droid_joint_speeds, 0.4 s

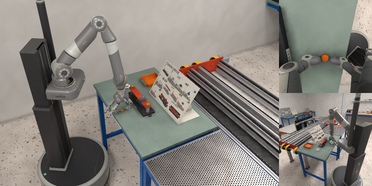R joints -32 41 -26 132 53 23 97, 437 48 13, 0 0 -100, -84 -54 0, 25, tips 0 -25 158, 30 121 161, 0 23 161, -30 121 161. Torso joints 799. Base. Camera 704 -1501 1352, -7 80 -60, 100 9 0

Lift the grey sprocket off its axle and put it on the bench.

[-0.39, -0.18, -0.45, -0.08, -0.54, 0.43, 0.35, 0.83, 0.000, -0.003, 0.000, 0.000, 0.002, -0.003, 0.000, 0.005, 0.000, 0.000, 0.002, -0.003, 0.000, 0.000, 0.000, 0.000]
